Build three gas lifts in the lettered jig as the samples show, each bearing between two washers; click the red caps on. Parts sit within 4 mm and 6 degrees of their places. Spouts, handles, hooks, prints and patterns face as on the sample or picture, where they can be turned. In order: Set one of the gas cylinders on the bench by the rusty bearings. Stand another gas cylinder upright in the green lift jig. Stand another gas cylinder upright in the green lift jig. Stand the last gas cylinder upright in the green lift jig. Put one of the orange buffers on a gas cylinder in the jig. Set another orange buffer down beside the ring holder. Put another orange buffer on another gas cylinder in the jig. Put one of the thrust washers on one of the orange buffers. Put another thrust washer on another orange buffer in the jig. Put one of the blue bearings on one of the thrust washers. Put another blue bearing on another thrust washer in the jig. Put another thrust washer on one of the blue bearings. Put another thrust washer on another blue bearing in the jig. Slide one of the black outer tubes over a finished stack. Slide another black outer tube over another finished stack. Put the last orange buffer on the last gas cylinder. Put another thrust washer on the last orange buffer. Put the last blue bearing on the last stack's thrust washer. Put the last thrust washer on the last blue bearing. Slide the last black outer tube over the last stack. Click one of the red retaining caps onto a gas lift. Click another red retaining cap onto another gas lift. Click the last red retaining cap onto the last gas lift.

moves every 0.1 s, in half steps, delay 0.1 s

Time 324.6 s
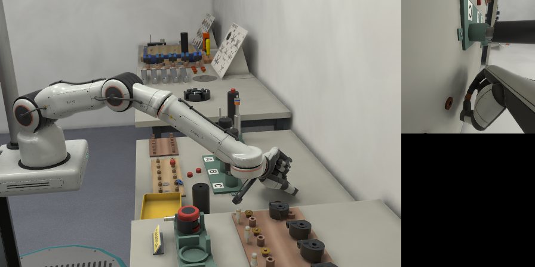C520 R570664579579559516480500598006t525547654i525584656m509564589r485561580l469560572e442580575

hold
hold
hold
R498500499
R498502499
R499502502
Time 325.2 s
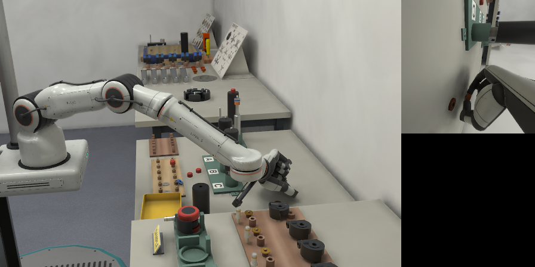C520 R570665579580558516480500598006t525547654i525584656m509564589r485561580l469560572e442580574

R499500502
R498500501
R498500499
R498500499
R498502501
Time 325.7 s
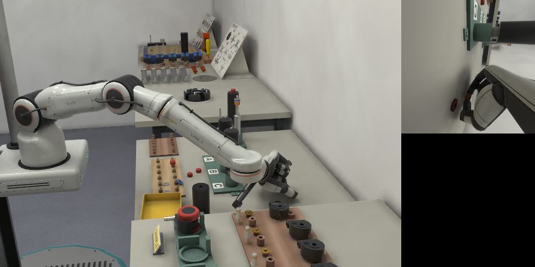C520 R570665579580558516480500598006t525547654i525584656m509564589r485561580l469560572e442581574

R499502502
hold
R498498501
hold
hold
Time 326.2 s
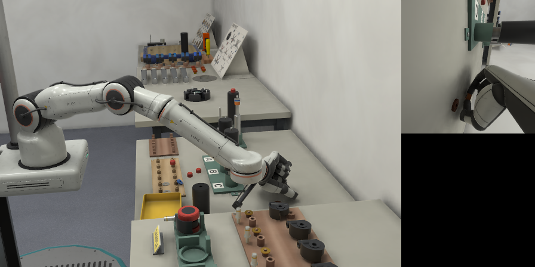C520 R570666579580558516480500598006t525547654i525584656m509564589r485561580l469560572e442581574

hold
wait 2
Rt501503499i501496498
R500496500t500501500i500499500
Rt500499500i500501500
Rt500499500i500502500
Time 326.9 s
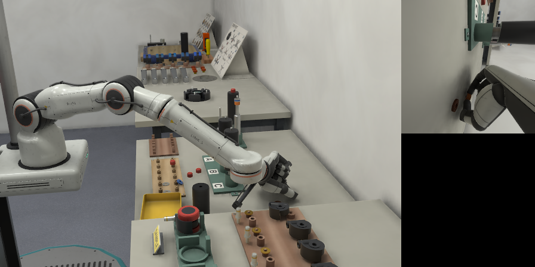C520 R570666579580558516480500598007t525546654i525585656m509564589r485561580l469560572e442581574

Rt500498500i500502500
R498496501t500497500i500503500
R498496501502502501500t500492500i499508500m500499505r500498503l501498503
R498492501t500494500m500498510r501496505l500498504
R498480499500500500500m500497511r500497509l501497508
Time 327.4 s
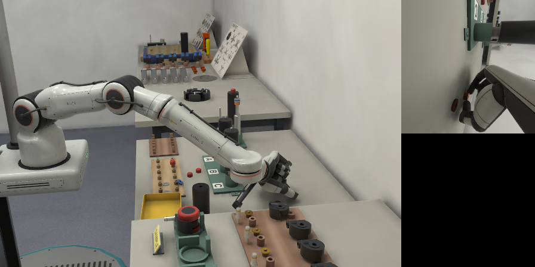C520 R570666579580558516481499598016t525540654i525591656m509563592r486560581l469558574e442581574

R498466499499500502500m499499510r500499506l500499505
R498462501504508509500m499500506r500500504l500500504
R498466501506516514500t500500501m500501504r500500503l501500502
R499476502507522521500r500499504l501500502
R500486500508526523500m500500502r500500503l501500502
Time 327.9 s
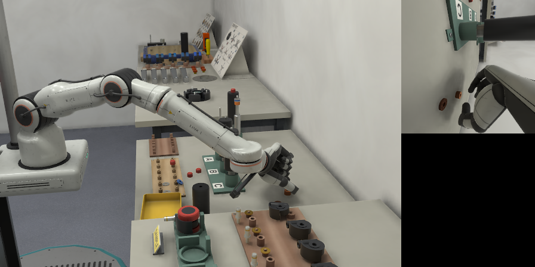C520 R569658578576564511489495599019t524538654i524595656m509562604r486557590l469557581e440573576

R498490499510526524500r500500503l500500502
R497490497510526524500
R499490498510526524500l500499501
R501490498508526523500l501499501
R500490500508526523500
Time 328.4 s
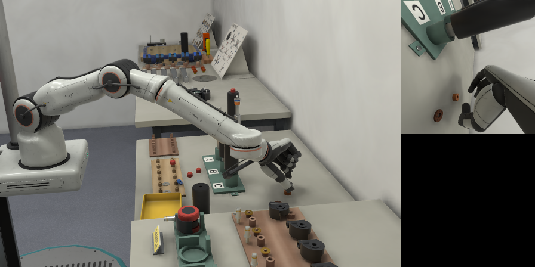C520 R569657577561579501516486598019t524538655i524595656m509562606r486557593l469556584e440569579

R500490500508526525500
R501490498508526523500
R501492496510526524500
R499492496510524524500
R501492496508526523500
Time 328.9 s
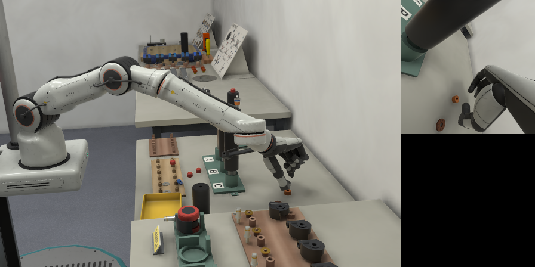C520 R568656576540591497543484589019t524538655i524595656m509562606r486557594l470556584e440569581

R501492498508526523500
R501492498508526523500
R501492496508526523500
R501492496508526523500
R499494496508524523500
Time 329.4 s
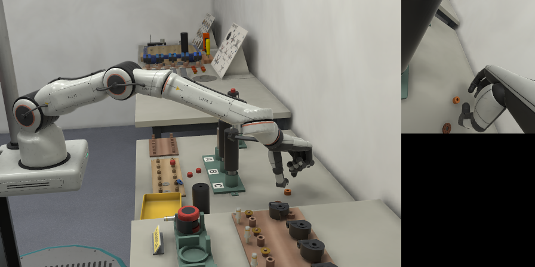C520 R568655575518598498566490575019t524538655i524595656m509562606r486557594l470556584e443575581

R499494496509522521500
R499496496506518514500
R501496498504512509500
hold
hold
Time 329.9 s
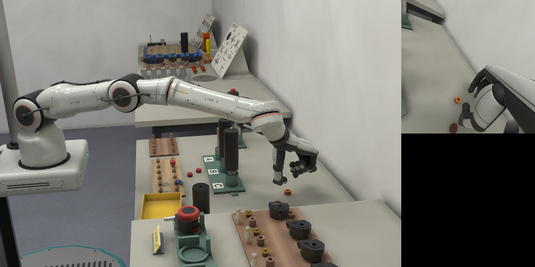C520 R567654574503600503578496562019t524538655i524595656m509562606r486557594l470556584e445583581

R498498501500500500500
hold
hold
hold
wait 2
R496510507
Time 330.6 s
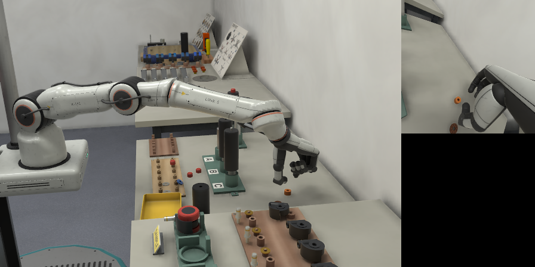C520 R567654574502600503578496562019t524538655i524595656m509562606r486557594l470556584e445584581

R496526513
R496544515
R496554513
R497548510
R499532504
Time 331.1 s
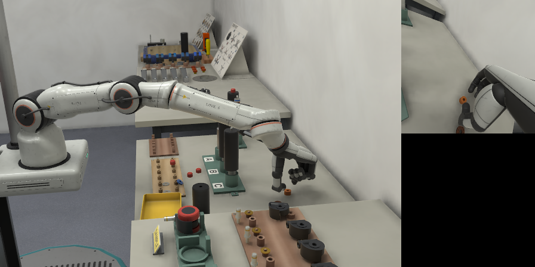C520 R567665577502600503578497562019t524538655i524595656m509562606r486557594l470556584e446584582

R500514500
hold
R498498501
hold
hold
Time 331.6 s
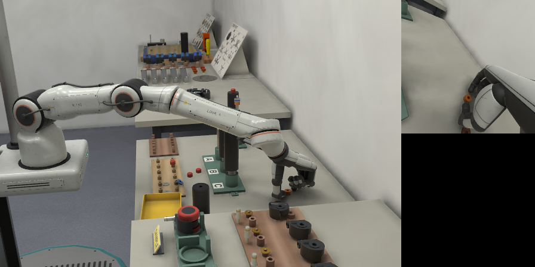C520 R567668577502600503578496562019t524538655i524595656m509562606r486557594l470556584e446585582

Rt500503500i500497500
Rt500505500i500495500
hold
Rt500503500i501495500
Rt500502500i501495500
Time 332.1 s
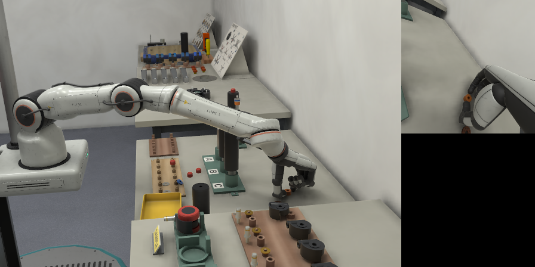C520 R567668578503600503578496562012t525543655i525590657m509561605r486557594l470556584e446585582

Ri501495500
Rt500502500i500495500
Rt500503500i500495500
Rt500504500i500495500
Rt500501499i500498499
Rt500503497i500496497m500500497r500500497l500500498
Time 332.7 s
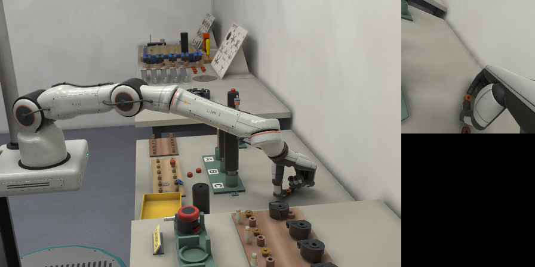C520 R567668578503600503578496562006t524545655i525584658m509561605r486557594l470556584e446585582

Rt500506497i501494496m500499495r500500496l501500496
Rr500500496
Rt501507498i501493497m500500495r500500496l501501496
Rm500500495r500500496l501501496
Rr500501496
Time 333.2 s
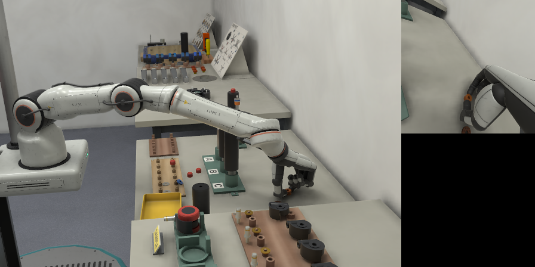C520 R567668577503600503578496562005t524546654i526583656m509561598r486557588l470557579e446585582

Ri501494498m500500496r500501496l500501497
Rm500500496r500501496l500501497
R498500501
R498504501m500501496r499501497l500501497
hold
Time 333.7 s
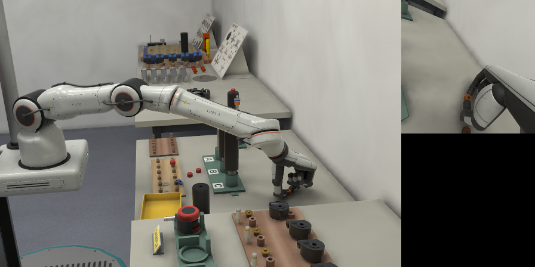C520 R567668578503600503578496562005t524546654i525583656m509561592r486558582l470558574e446585582

Rr499502498
Rm500502498r500502498l500501499
hold
Rr500502499
R498498499
R498494499
R498490501
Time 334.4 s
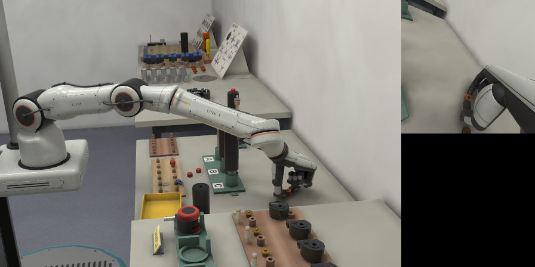C520 R567668577503600503578496562007t524546654i525583656m509564589r486561580l469559572e446586582

R498488501
R498488501
R498484499
R498468501
R495450505
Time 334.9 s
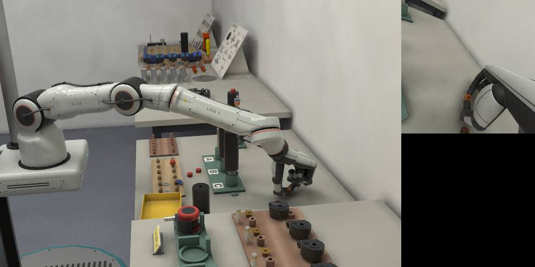C520 R567665577502600503578496562007t524546654i525583657m509564589r486561580l469560572e446583582

R481434524500496500500
R465428544500492500500
R454424560500492500500
R449426563499492502500
R449430565499490502500
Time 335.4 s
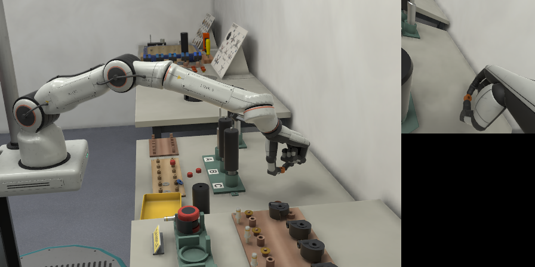C520 R559648587503600503575496566007t524546654i525583657m509564589r486561580l469559572e438559588

R451430565500490500500
R451430565501490502500
R448430566501490502500
R448430566501490502500
R448430566499490502500
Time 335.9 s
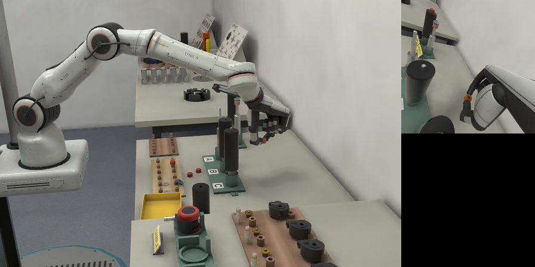C520 R546629605503600502569496572007t524546654i525583657m509564589r486561580l469559572e425540597

R448436566499490502500
R445442570501490502500
R442450575501490502500
R440460579501492502500
R437468582501492502500
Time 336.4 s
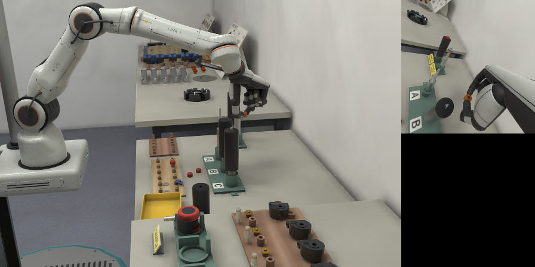C520 R532614624503600502562496578007t524546654i525583657m509564589r486561580l469559572e411528605

R437474582501490502500
R441482577501490502500
R448490568502492501500
R465508542
R484522518
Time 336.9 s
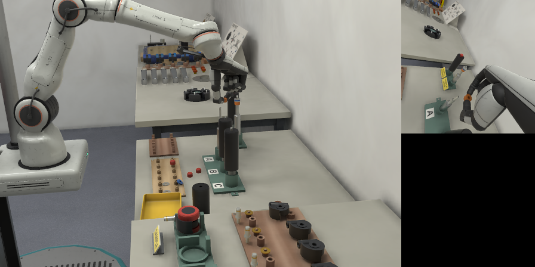C520 R517609645503600503556496583007t524546654i525583657m509564589r486561580l469560572e400521610

R497520503501498502500
R498506499
hold
hold
hold
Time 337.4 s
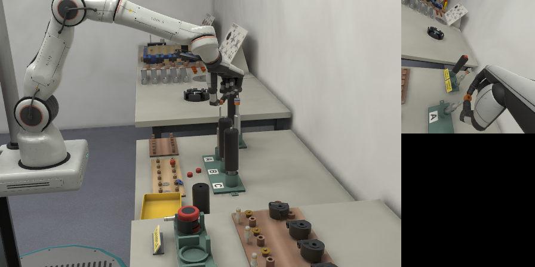C520 R516613646502600503556496583007t524546654i525583657m509564589r486561580l469559572e401522610

hold
hold
R499498498
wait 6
R498502499
R498506499
R498510499
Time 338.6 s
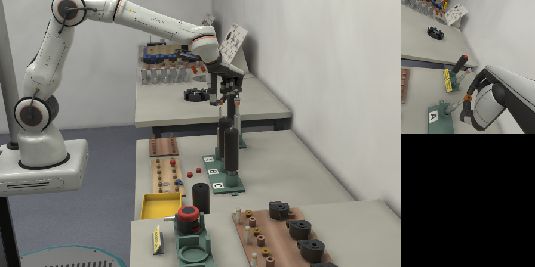C520 R516613646502600503556496583007t524546654i525583657m509564589r486561580l469559572e401522610

R498510499
R498508499
R498504499
hold
R498500499
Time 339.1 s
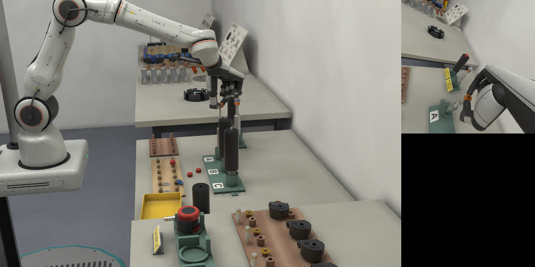C520 R516616646502600503556496583007t524546654i525583657m509564589r486561580l469559572e402522610

R498502499
hold
R499502498
R499506498
R498510499
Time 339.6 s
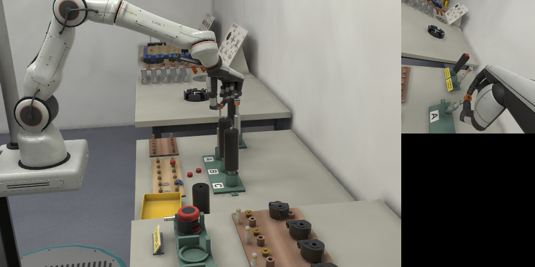C520 R516617646502600503556496583007t524546654i525583657m509564589r486561580l469559572e402522610

R498510499
R498508499
R498508499t501506498i501493496
R498508499
R498510499
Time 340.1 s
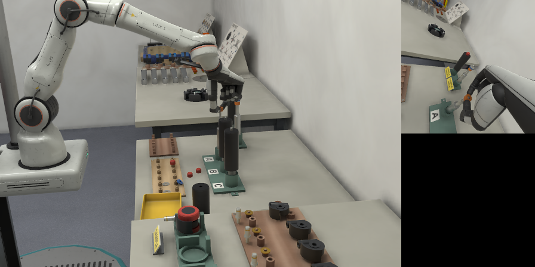C520 R516619646502600503556496583007t525546654i525583656m509564589r486561580l469559572e403523610

R499510498
R497510497
R496508499
R498508499
R500508500
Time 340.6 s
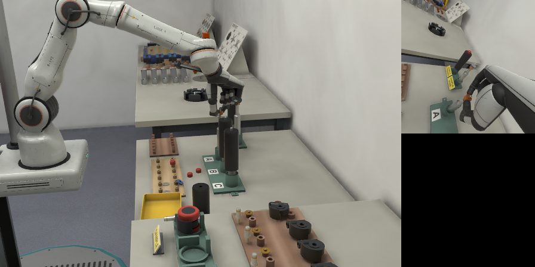C520 R516622646502600503556496583007t525546654i526583656m509564589r486561580l469559572e404523610

R498510499
R498506499
hold
hold
hold
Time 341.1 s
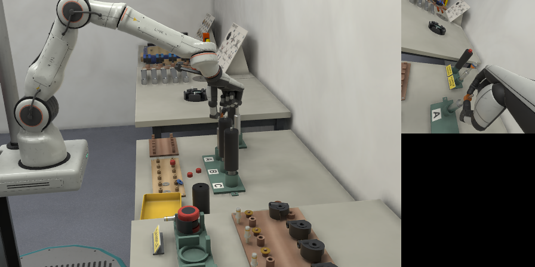C520 R516624646502600503556496583007t525546654i526583656m509564589r486561580l469559572e405523610

Rt500503499i500497499
Rt500501500i500499500
Rt500499500i500501500
Rt500498500i500501500
Rt500498499i500502499
Rt500497499i499503499
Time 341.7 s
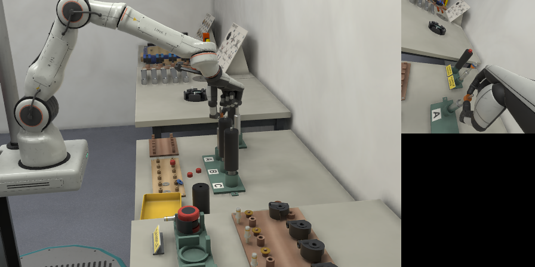C520 R516624646502600503556496583010t524543655i525585656m509564589r486561580l469560572e405523610

Rt500492500i499511499m500499506r500497504l501497503
Rt500495500i499509500m500499508r500496505l501496505
Rt500497501m500499508r500498509l501497508
Rm500500509r500499506l501499506
R498496499m500499508l501499504
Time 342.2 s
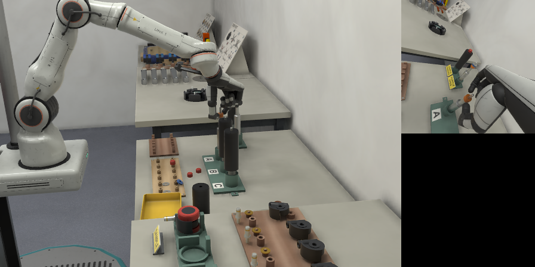C520 R516624646502600503556496583020t524538655i524595656m509562599r486558588l470556580e405523610

Ri500500501m500499506r500500503l500500502
R499494498m500500503r500500503l500500503
R499494498r500500503
R498482499m500500501r500500503l501500502
R498462499
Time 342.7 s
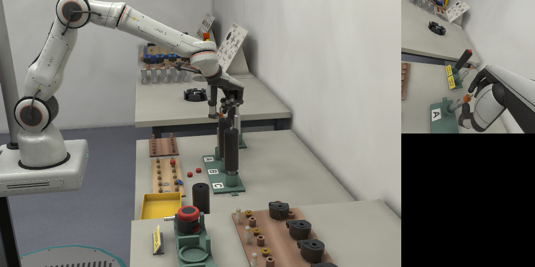C520 R516623646502600503556496583020t524538655i524595657m509562605r486557592l470555584e404523610

R497438497
R493418494500498500500
R478434475500492500500
R454480448500482500500
R437526428499474502500
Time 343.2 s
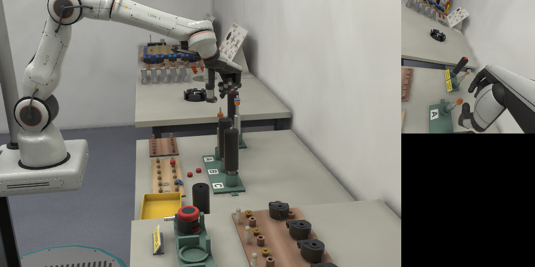C520 R511608641503600503550496586019t524538655i524595657m509562605r486557594l470555584e397520609

R434544423499472502500
R436550424501472502500
R437556428501472502500
R438562431499472504500
R440564433499472504500
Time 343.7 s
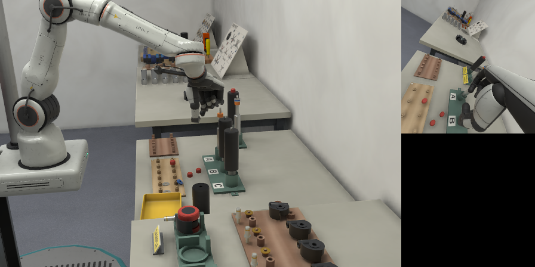C520 R494622621502600504526496596019t524538655i524595657m509562605r486557594l470555584e396520603

R440564433499472502500
R440564433499472502500
R440564433497472503500
R440566431497472503500
R443564436499474502500
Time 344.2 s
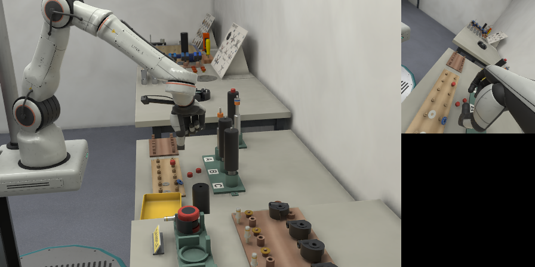C520 R478639604501600504501496600019t524538655i524595657m509562605r486557594l470555584e400522596

R448564442499476502500
R462556458498482501500
R479546479
R491532493
R496514499
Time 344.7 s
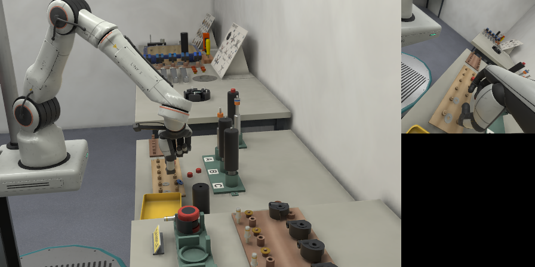C520 R470653595500600504488496599019t524538655i524595657m509562605r486557594l470555584e405526591

hold
hold
hold
hold
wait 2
R493512504500498500500
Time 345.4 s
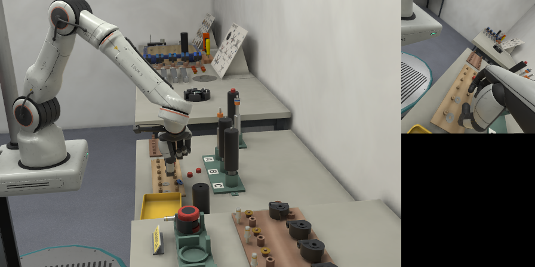C520 R470653595499600503488497599019t524538655i524595657m509562605r486557594l470555584e405526591

R488528507
R487546509
R487554509
R490548506
R496532501501500498500
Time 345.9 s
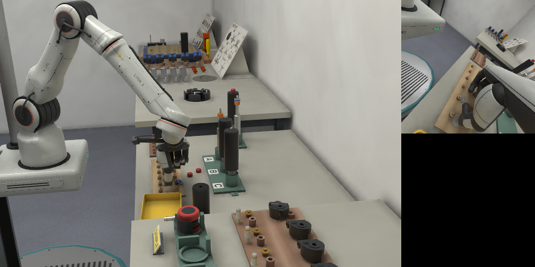C520 R467665596499600503487497599019t524538655i524595657m509562605r486557594l470555584e410529590

R498516499
hold
hold
Rt500505500i500495500
hold
Ri500495500
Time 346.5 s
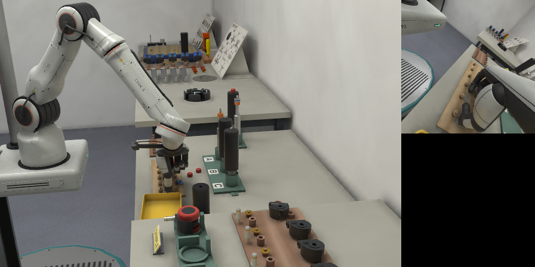C520 R467667596500600503487497599016t524540655i524593657m509562605r486557594l470555584e411530589

Ri501495500
Rt500501500i501495500
Rt500502500i501495500
Rt500503500i500495500
Rt500504500i500495500
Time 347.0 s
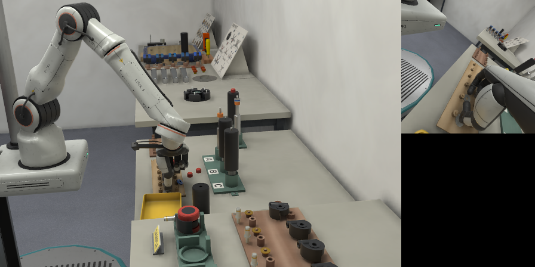C520 R467667596500600503487497599009t524544654i526586656m509562605r486557594l470555584e411530589

Rt500504500i500495500
Rt500499500i500499500
Rt500502499i500498499m500500498r500500498l500501499
Rm500499495r500500496l501500496
Rt500504499i500497499r500500496
Rm500500495r500500496l501501496
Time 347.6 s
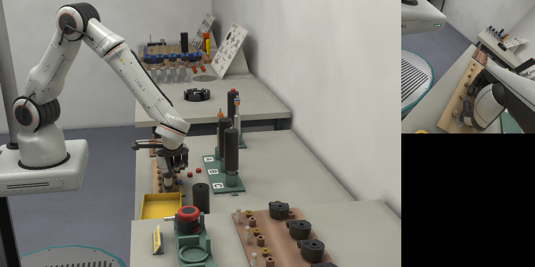C520 R467667596500600503487497599006t524545654i525584656m509561602r486557591l470556582e411530589

Rm500500496r500500496l500501497
Ri501496499m500500496r500500496l500501497
Rm500501497r499501497l500501497
R498498499
R498496499m500502498r499502498
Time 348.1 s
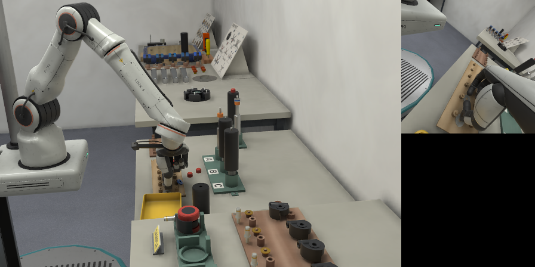C520 R467667596500600503487496599006t524545655i526584657m509562596r486558585l470557577e411530589

R498492499
R498490499t500503499i500497499
R498480499m500499501r500500501l501500501
R500466500
R508448508500504500500m500499502
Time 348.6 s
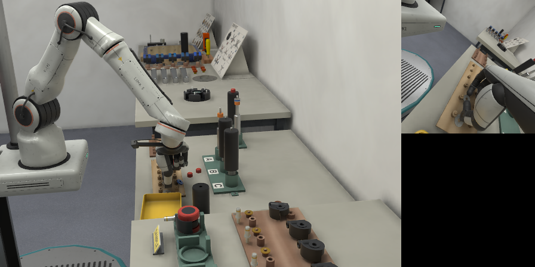C520 R467663596500600503487497599007t524545655i525583657m509562595r486559585l470557577e408528590

R520434524500510500500
R533424538500516500500
R543422547500522500500
R548424551502524501500
R549426553502524501500
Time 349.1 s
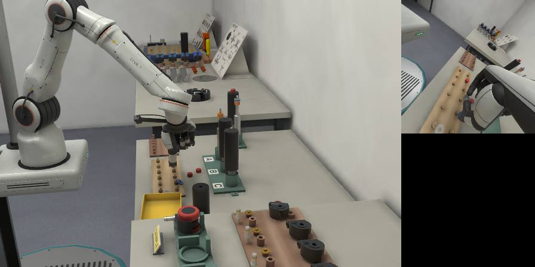C520 R476645605500600503501497600006t524545655i525583657m509562596r486559585l470557577e400522597

R549426553502524501500t501503499i501497498
R549424553502524499500m500501500
R549426553501526498500i501496498m500501499r500500499
R551428554501526498500m500501498l500500499
R555432557502524499500
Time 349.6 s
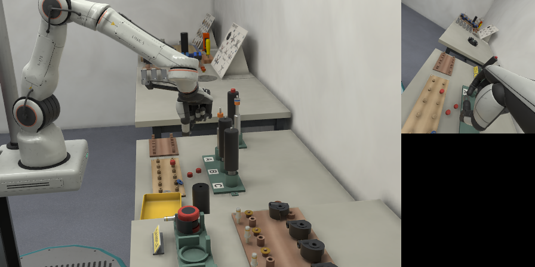C520 R490625620500600503524497597007t525545655i526583657m509563596r486559585l470557577e394519603

R557440562502524499500
R561450565501526498500
R564462568501526498500
R565470570501524498500
R563480565501522496500r500501499
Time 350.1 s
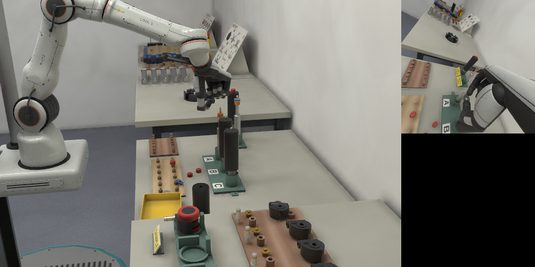C520 R507611637500600503547497588007t525545655i526583657m509563594r486559584l469557576e398520608

R546494550501518496500
R524516525
R509524507501504496500
hold
hold
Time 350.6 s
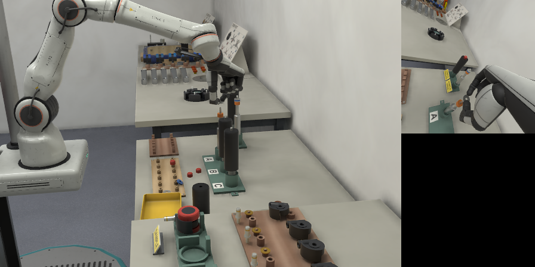C520 R516613646501600503556497583007t525545655i526583657m509563594r486559584l469557576e401522610

Rt500503499i500497499m500500501r500500501l501500501
hold
Rm500499502
Rr500499501
hold
